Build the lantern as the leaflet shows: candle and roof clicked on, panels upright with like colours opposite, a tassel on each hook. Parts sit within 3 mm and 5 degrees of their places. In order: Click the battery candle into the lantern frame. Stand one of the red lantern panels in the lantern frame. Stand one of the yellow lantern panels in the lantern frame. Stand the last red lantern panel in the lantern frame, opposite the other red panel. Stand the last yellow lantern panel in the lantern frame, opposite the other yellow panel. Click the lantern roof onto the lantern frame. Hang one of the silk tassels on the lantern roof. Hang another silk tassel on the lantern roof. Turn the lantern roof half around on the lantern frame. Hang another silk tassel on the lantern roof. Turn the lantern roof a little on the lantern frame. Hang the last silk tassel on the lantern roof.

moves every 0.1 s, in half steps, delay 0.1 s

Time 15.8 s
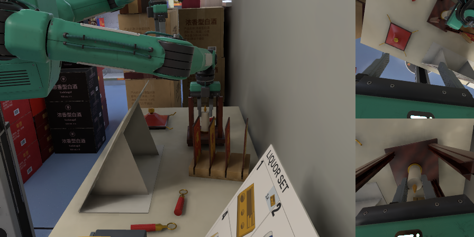C520 R524607537499600501600501495030e497535448 L485536565500600500521500402110e427496635

hold
hold
R497498497500498500500
R499504497
R498508499
R498504499
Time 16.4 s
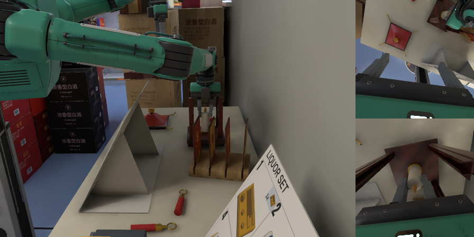C520 R525608537499600501600501496030e497535449 L485537565500600500521500402110e427496635

hold
R497492497
hold
hold
hold
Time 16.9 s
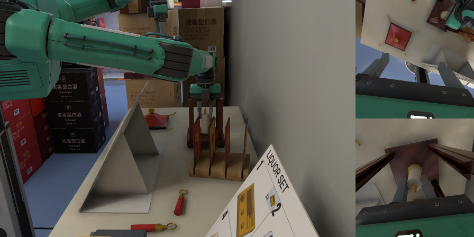C520 R524609537499600501600501496030e497536449 L485537565500600500521500402110e427496635

R498496499498500499520
hold
R497498497500500500500
hold
hold
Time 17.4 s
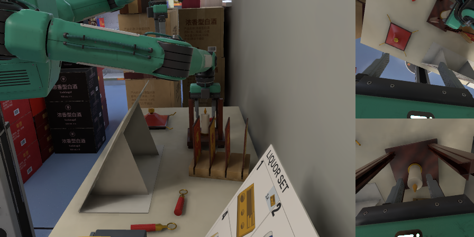C520 R524609537499600500600501495050e497535449 L485537565500600500521500402110e427496635

hold
hold
R496468498
R498438499
R499416497
